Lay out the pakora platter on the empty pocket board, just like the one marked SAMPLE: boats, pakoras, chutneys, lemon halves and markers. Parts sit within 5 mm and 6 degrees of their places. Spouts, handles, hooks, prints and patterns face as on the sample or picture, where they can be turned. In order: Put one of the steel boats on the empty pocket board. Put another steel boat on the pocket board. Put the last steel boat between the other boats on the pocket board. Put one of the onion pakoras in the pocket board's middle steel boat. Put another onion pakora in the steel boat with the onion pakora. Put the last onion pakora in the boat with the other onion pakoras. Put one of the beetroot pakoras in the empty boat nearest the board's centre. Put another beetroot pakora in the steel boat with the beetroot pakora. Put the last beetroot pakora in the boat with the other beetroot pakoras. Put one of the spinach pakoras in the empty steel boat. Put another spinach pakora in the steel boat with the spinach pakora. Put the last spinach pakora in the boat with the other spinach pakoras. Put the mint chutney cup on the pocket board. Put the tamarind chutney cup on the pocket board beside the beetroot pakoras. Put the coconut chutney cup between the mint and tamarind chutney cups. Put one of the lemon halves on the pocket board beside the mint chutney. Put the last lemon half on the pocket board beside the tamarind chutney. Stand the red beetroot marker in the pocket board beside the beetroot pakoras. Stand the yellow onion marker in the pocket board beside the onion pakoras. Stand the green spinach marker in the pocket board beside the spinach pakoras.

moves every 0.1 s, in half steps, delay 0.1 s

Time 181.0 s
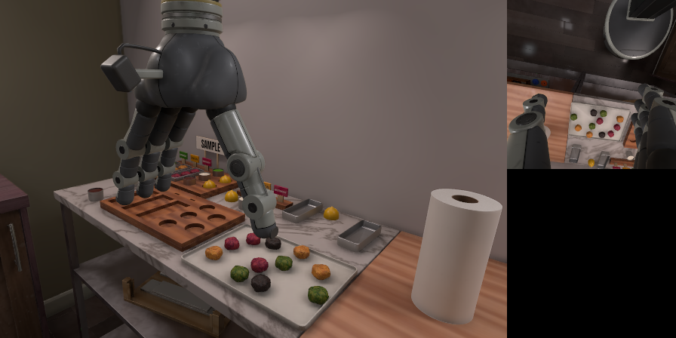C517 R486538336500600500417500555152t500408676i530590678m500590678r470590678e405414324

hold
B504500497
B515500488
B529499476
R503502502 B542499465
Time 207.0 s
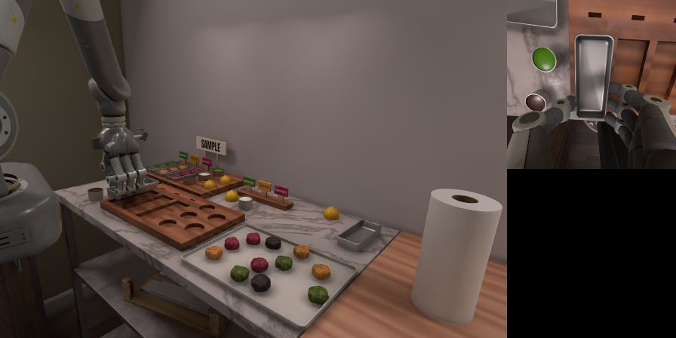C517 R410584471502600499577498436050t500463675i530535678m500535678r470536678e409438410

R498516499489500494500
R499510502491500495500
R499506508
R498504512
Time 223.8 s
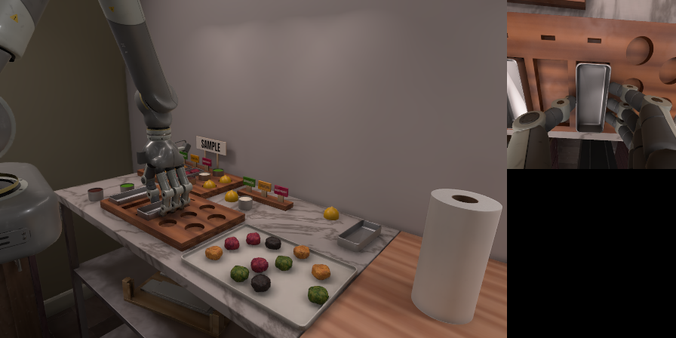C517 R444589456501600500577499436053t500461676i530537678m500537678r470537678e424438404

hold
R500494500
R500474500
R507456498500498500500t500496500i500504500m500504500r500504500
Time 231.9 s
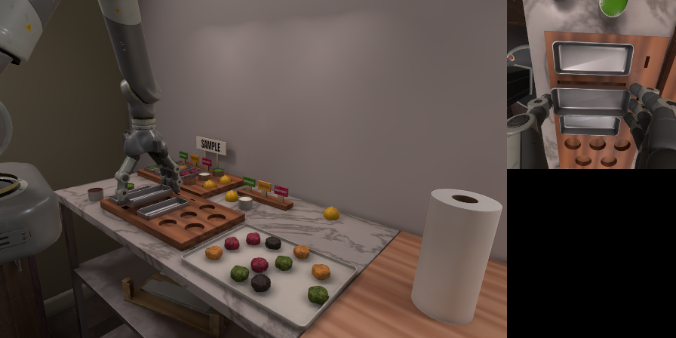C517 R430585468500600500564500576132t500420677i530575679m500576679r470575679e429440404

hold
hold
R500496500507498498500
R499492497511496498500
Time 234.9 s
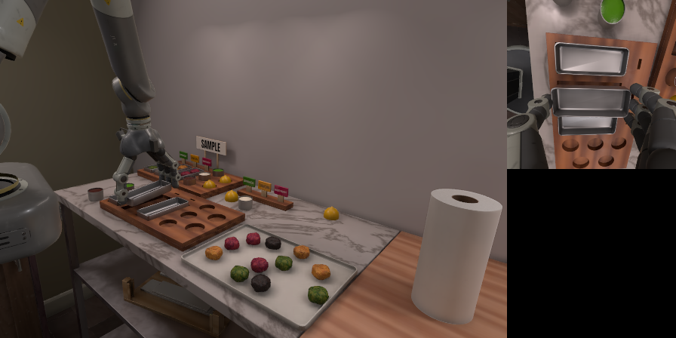C517 R430583468502599510562491578132t500421677i530576678m500576678r470575678e427437398

hold
hold
R501498498506498502500
R501498496509498504500
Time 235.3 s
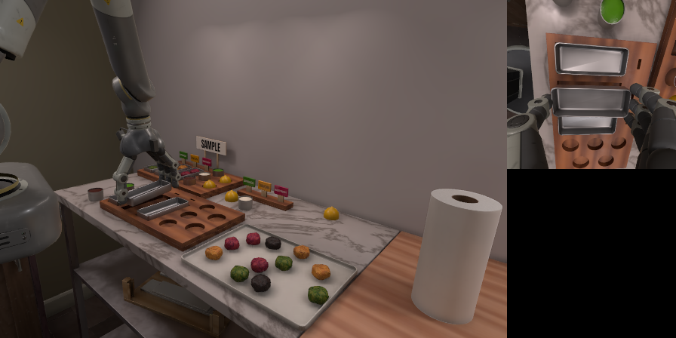C517 R430583468502599511562490578132t500421677i530576678m500576678r470575678e427437398

R502498494509498505500
R501502496507498505500
R502514501503498497500
R502528501498500489500
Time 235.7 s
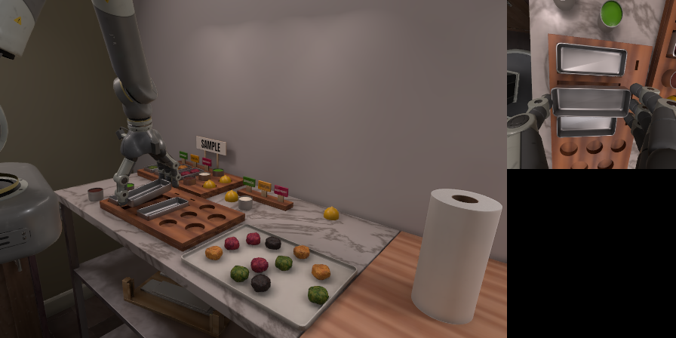C517 R430583467499599517561487578132t500421677i530576678m500576678r470575678e429436395

R499522504496500488500
R497506501497500490500
R494500498
R490502498
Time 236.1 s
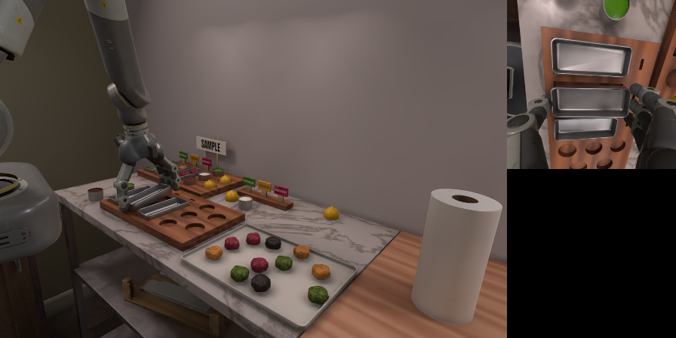C517 R430586467506599514560485579132t500421677i530575678m500576678r470575678e424437400

R494504498502500505500
R501506496504500512500m500481503r500487503
R508506496506500513500
R507506498505500508500
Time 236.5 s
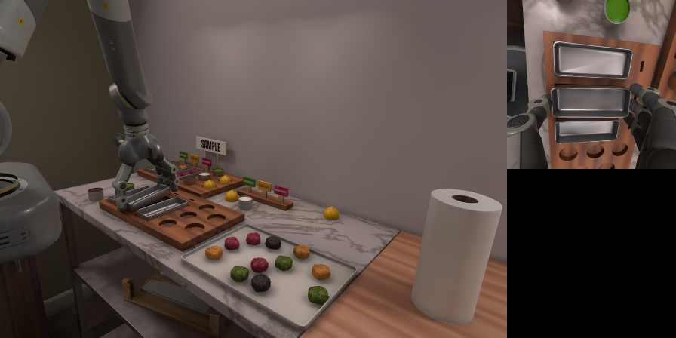C517 R429587467501599516561487578132t500421677i530575678m500576678r470575679e427437400

R504506500505500504500
hold
hold
hold
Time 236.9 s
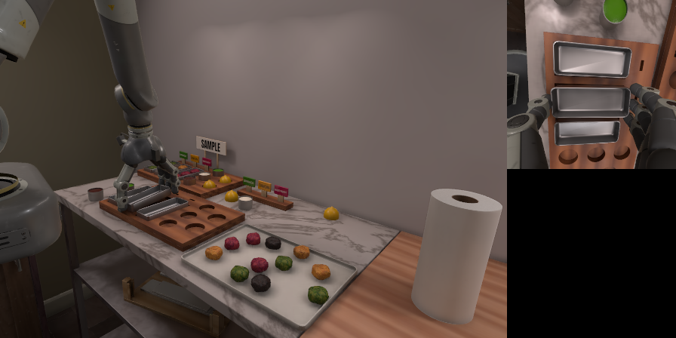C517 R430587467498599517561488578132t500421677i530575678m500576678r470574679e431438398

hold
hold
hold
R502504501498500499500
R502504501494502500500
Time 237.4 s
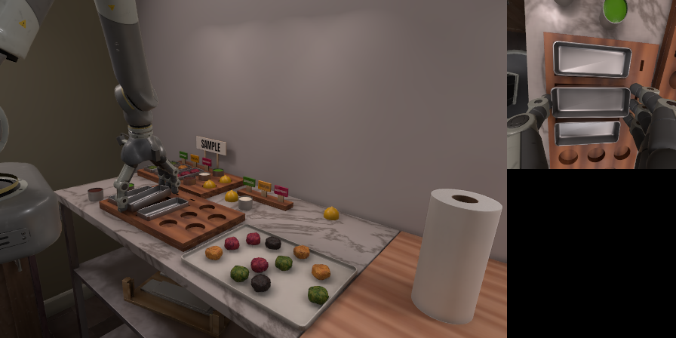C517 R430587467498599517561488578132t500421677i530575678m500576678r470574679e431438398

R501504503492502499500
R501502503492502499500
R501500503492504499500
R502500501492504499500r500490501
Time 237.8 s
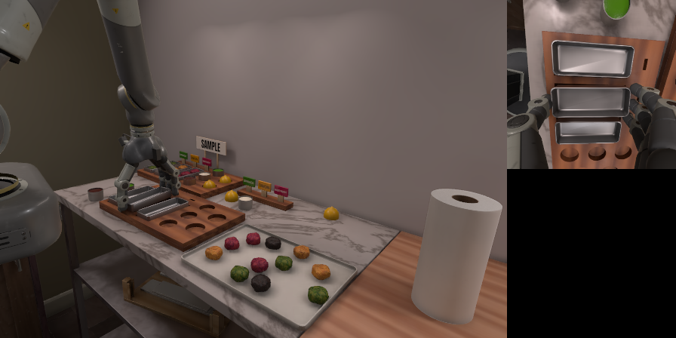C517 R430588467498600509563494578132t500421677i530575678m500576678r470573680e431440402

R502500501492502499500
R501500503492502499500m500479503r500495500
R501500503494502500500i500482502r500498500
R500502500
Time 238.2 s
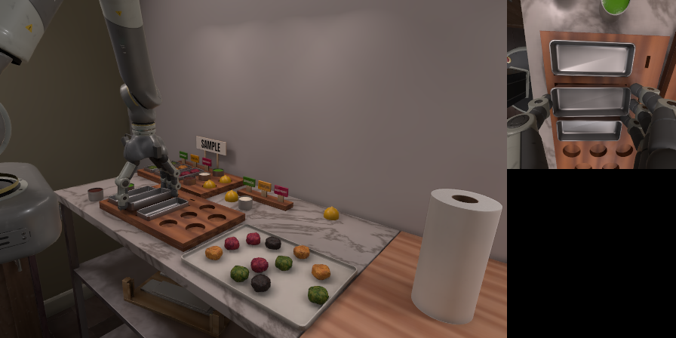C517 R430587468499600503565498576132t500421677i530575678m500577678r470568680e431441404

hold
hold
hold
R501498498494502500500t500526503r500499500
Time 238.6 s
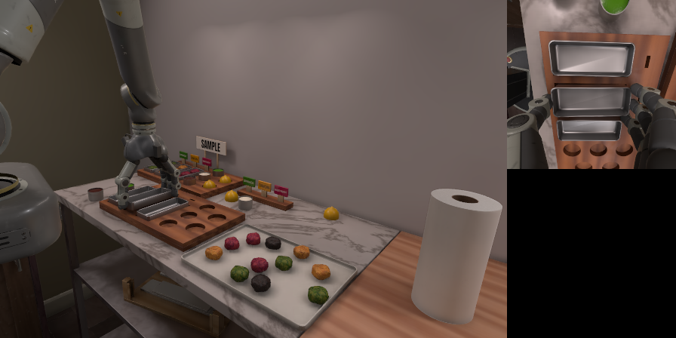C517 R430588468499600503565498576132t500422677i530576678m500577678r470568680e431441404

R500496496490504498500
R499500497
R500504500
R501506503498500499500
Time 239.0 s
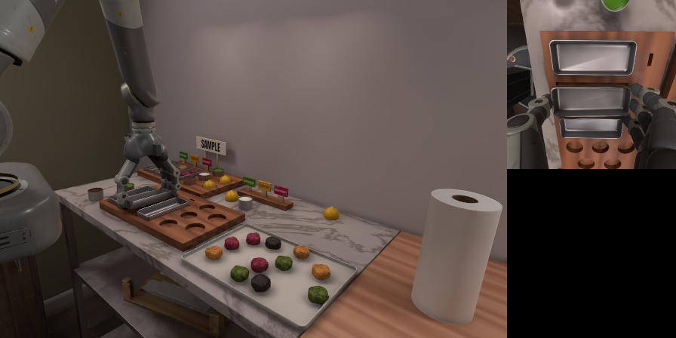C517 R430587467500600499566501575132t500422677i530576678m500577678r470569680e430441405

R499506504
R497508501502500501500
R499510497504500501500
R501508498
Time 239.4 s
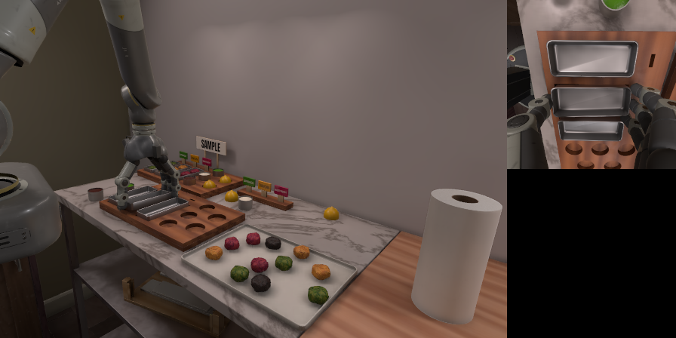C517 R430589467500600499566501575132t500422677i530576678m500577678r470569680e431442406

hold
hold
R501502498t500519503i500487502m500485502r500499500
Rt500506501i500496501m500495501r500499500
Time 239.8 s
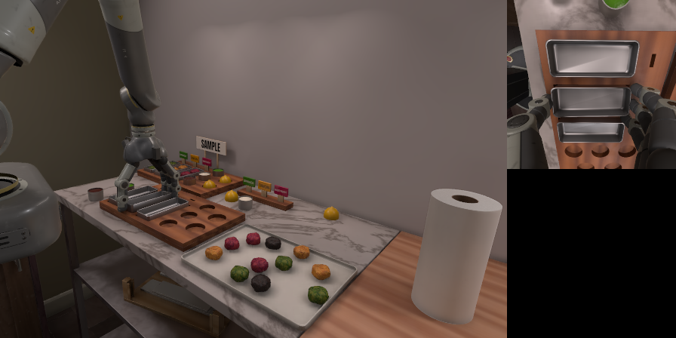C517 R430589467500600500566499575133t500422677i530576678m500577678r470569679e430442406

Rt500499500i500501500m500501500r500501500
Rt500498500i500502500m500502500r500502500
Rt500497500i500503500m500503500r500504500
R500500500
Rr500504500
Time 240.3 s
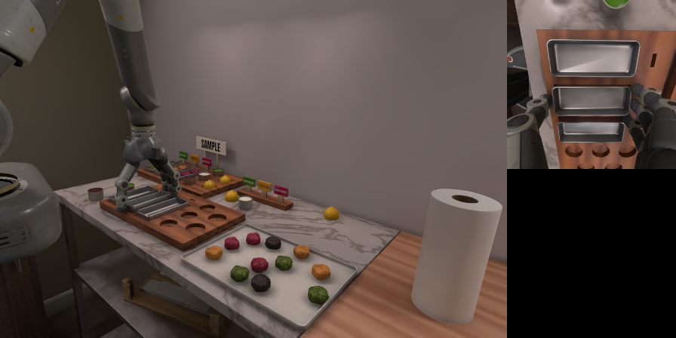C517 R430589467500600500566500575139t500418676i530579678m500581678r470570679e431442406

R500494500m500499500
R500474500m500497500
R500454500
R500448500m500499500r500504500
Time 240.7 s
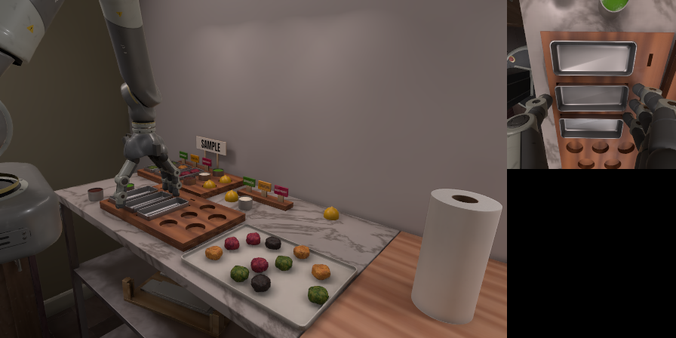C517 R430586467500600500566500575139t500417676i530580678m500579678r470573679e430441405

R500454500r500505500
R500474500m500501500r500505499
R500492500
Rm500501500
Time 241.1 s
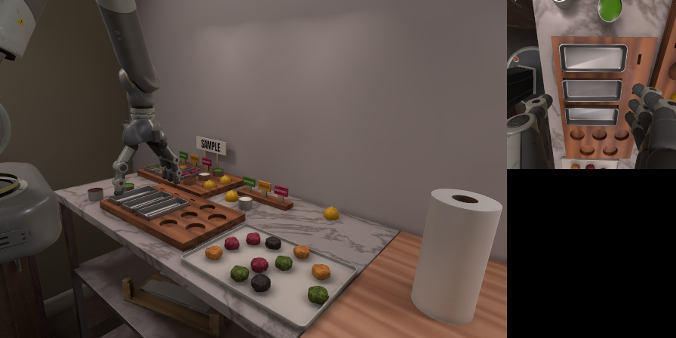C517 R430578467500600500566500575139t500417676i530580678m500579678r470578679e427437399

hold
hold
Ri500503500m500501500r500503499
Rt500497500i500511497m500503500r500512497
Rt500493500i500530489m500507500r500531489
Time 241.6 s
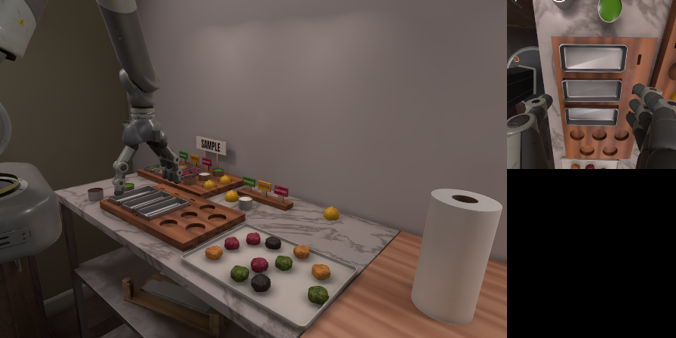C517 R430578467499600500566500575140t500417676i530582678m500580678r470581678e427437399

Ri500532486m500509500r500533486
Rt500494500i500531483m500507500r500530483
Rt500496499i500518488r500518488
Rr500510492
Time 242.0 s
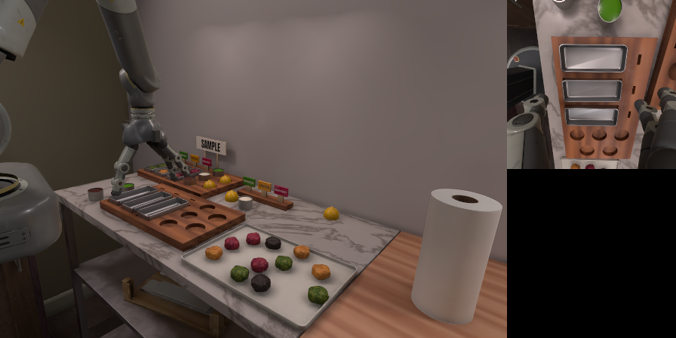C517 R430578467499600500566500575152t500409676i530621660m500591678r470621660e427437399

Ri500503497
Rt500499500
R509500493t500509500i500501499m500491500
R529500481t500513500m500488500
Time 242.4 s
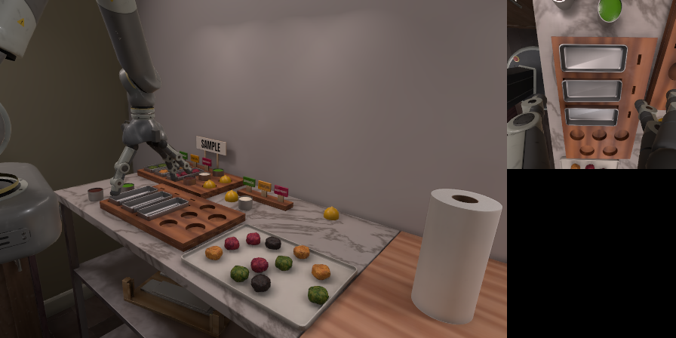C517 R431578467500600500566501575152t500409676i530624657m500588678r470624657e427437398

R549500465502498501500t500512500m500489500
R570500449t500509500m500489500
R580500440500498500500t500508500m500489500
R584500440t500507500m500489500
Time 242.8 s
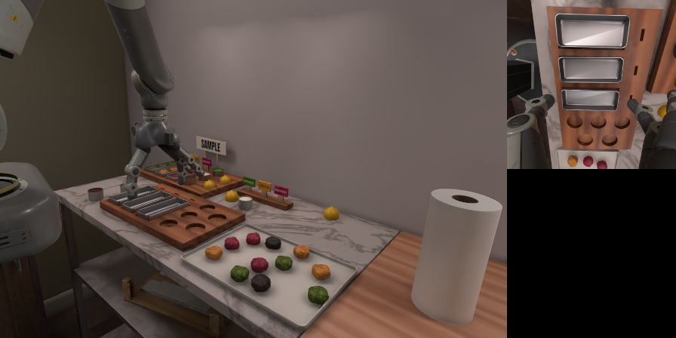C517 R443578458499600501565500576129t500422676i530625657m500574678r470624657e429436393

R584500440499496497500t500506500m500489500
R584500440t500506500m500489500
R584500440500498500500t500507500m500489500e526502465
R586500440500498500500t500508500m500489500e529504464
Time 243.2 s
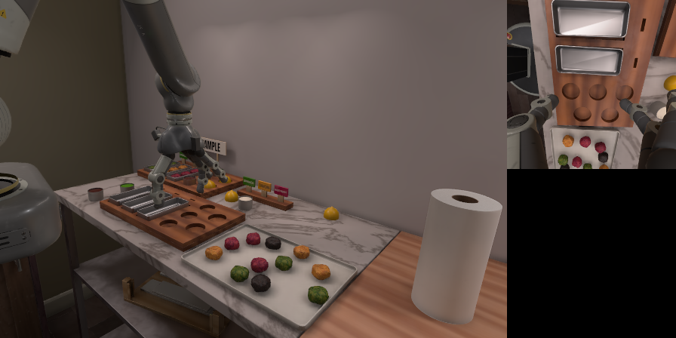C517 R461578445500600501563500578108t500430676i530625657m500561678r470624657e432435386

R586500440501496498500t500509500m500488500
R582500441t500509500m500488500
R583498439498498499500t500509500m500488500
R584498440498498499500t500509500m500488500
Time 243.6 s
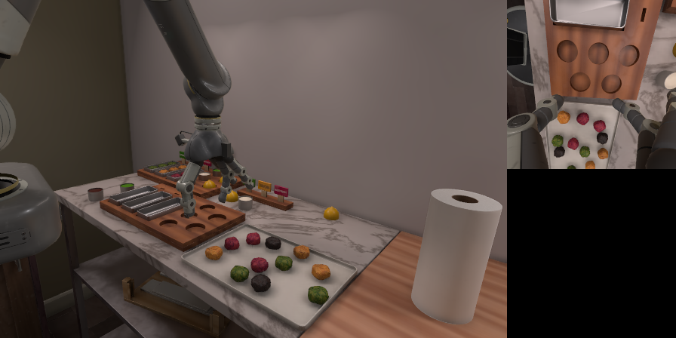C517 R480578432500600501561499579085t500439677i530625657m500547678r470624657e438436378

R584500440499498497500t500509500m500488500
R584500440501498498500t500509500m500494500
R584500440500498500500t500511500m500494500
R584500440498496499500t500511500m500496500
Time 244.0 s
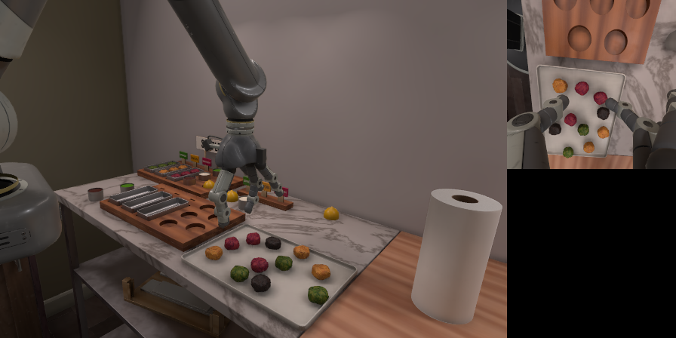C517 R501578416500600501560499580061t500450677i530625657m500535678r470624657e447439371

R584500442499496497500t500512500
R584500440t500513499e536522467
R585500438501498498500t500503499i500499501m500494499r500500501
R584502440t500510497i500495505m500483495r500496503
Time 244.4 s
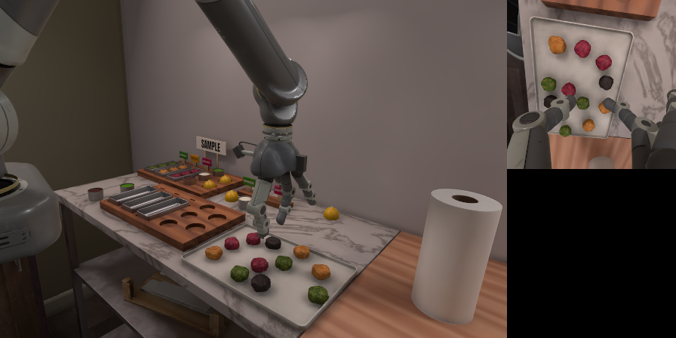C517 R518578405500600501558499582046t500462676i530625657m500531678r470624657e453443366

R581504443501498498500t500502499i500500501m500498499r500500501
R579510444499496497500t500503500i500501499m500506501
R567520452t500501501
R541528470i500502498
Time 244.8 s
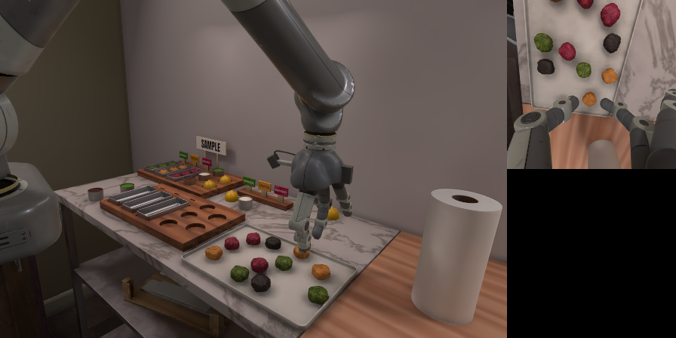C517 R535579392501600501556499583039t500466675i530623659m500528677r470624657e461450360

R519524488i500504497
R505510498
Ri500502498
R498498499500500500500
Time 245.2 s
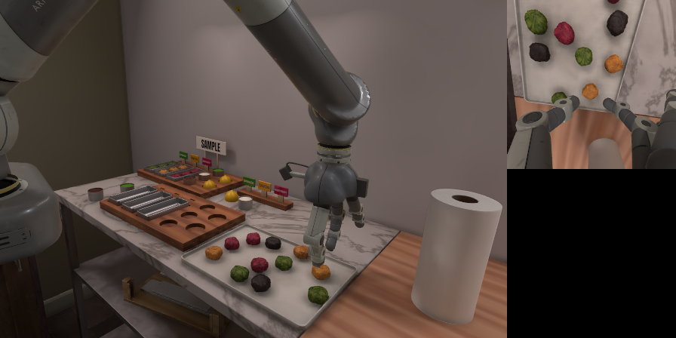C517 R540583389501600501556499583041t500467676i530625657m500531678r470624657e466454358

R500500500
hold
hold
hold
R496518500503500499500
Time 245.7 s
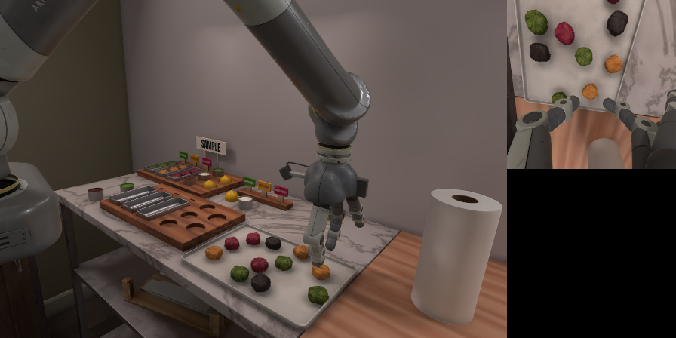C517 R540583389501600501556499583041t500467676i530625657m500531678r470624657e466454358

R493536502
R496542500
R499536502
R500522500
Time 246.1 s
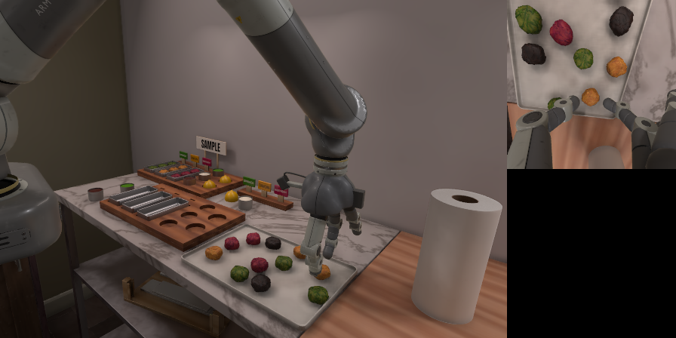C517 R539591390501600502556498583041t500467676i530625657m500531678r470624657e469458358

Rt500504500m500496500
R500502500t500512500m500489500
Rm500488500
Rt500501500m500498500
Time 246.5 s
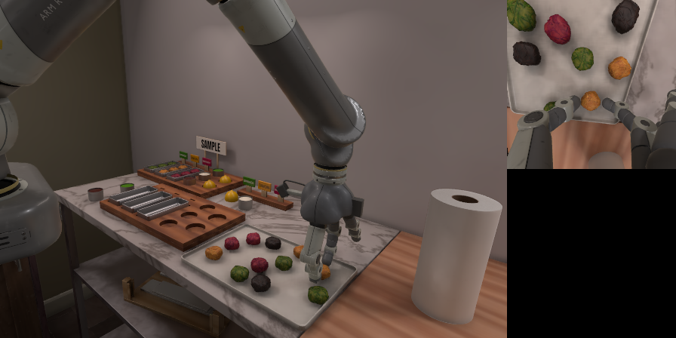C517 R539593390502600502556498583031t500472676i530625657m500526678r470624657e470458358

Rt500502498i500497503m500494497r500497503
Rt500504498i500493506m500490496r500493506
Rt500506497i500493506m500489496r500493506
R500496500t500508498i500492506m500489497r500492506
